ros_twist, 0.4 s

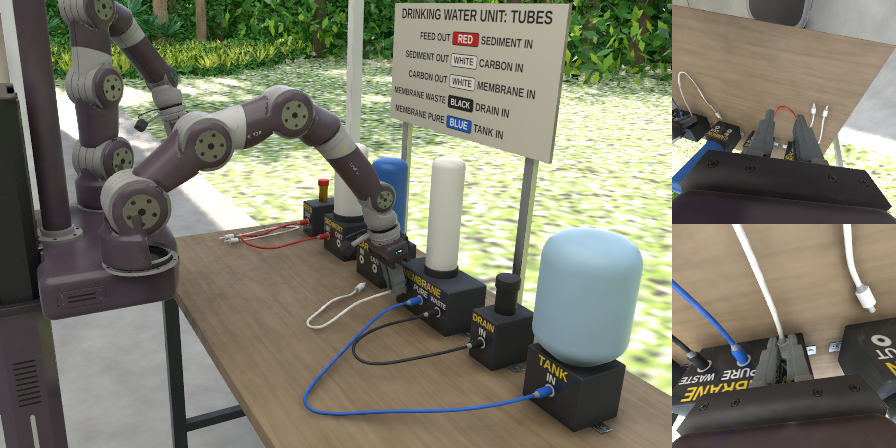R 601 -195 54, 27 -1 -96, 0 100 -1, 14. L 277 275 251, 22 -21 -95, 4 98 -20, 28. Base. Camera -117 -1291 636, 43 84 -32, 89 -45 2

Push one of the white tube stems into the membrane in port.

right_twist: {linear: {x: 0.000, y: -0.001, z: 0.003}, angular: {x: 0.00, y: 0.01, z: 0.00}}
right_gripper: {position: 0.028}
left_twist: {linear: {x: 0.002, y: 0.000, z: -0.001}, angular: {x: 0.00, y: 0.00, z: 0.00}}
left_gripper: {position: 0.028}
cmd_vel: {linear: {x: 0.000, y: 0.000}, angular: {z: 0.000}}
